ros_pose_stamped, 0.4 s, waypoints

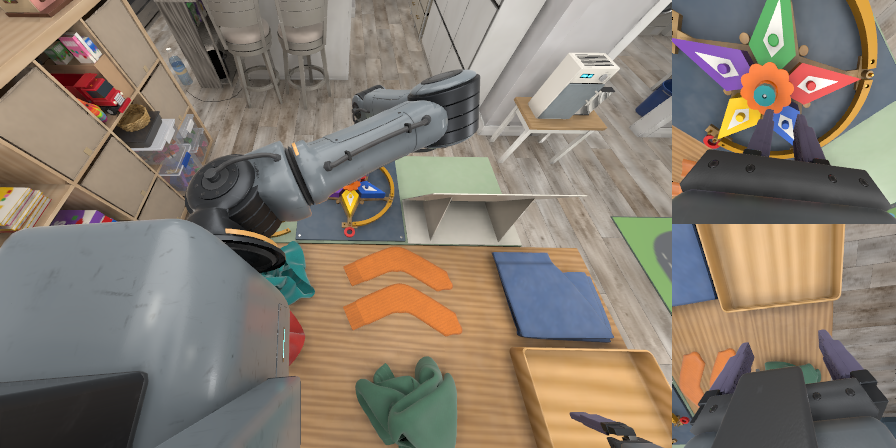R 628 -159 222, 14 2 -99, -2 -100 -2, 94. L 301 606 108, 1 0 -100, 86 51 1, 30. Base. Head 86 63. Camera 165 63 777, 3 45 -89, 100 -7 0
right_pose: {position: {x: 0.6283, y: -0.1586, z: 0.2215}, orientation: {x: -0.997, y: 0.011, z: -0.072, w: 0.009}}
right_gripper: {position: 0.0940}
left_pose: {position: {x: 0.3011, y: 0.6063, z: 0.1081}, orientation: {x: 0.497, y: 0.868, z: 0.002, w: 0.003}}
left_gripper: {position: 0.0299}
base: {forward: 0.0000, left: 0.0000, turn_left: 0.000}
head: {pan: 1.499, tilt: 1.099}

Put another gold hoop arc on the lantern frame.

right_pose: {position: {x: 0.6283, y: -0.1583, z: 0.2214}, orientation: {x: -0.997, y: 0.011, z: -0.072, w: 0.009}}
left_pose: {position: {x: 0.1641, y: 0.5606, z: 0.1075}, orientation: {x: 0.349, y: 0.937, z: 0.000, w: 0.003}}
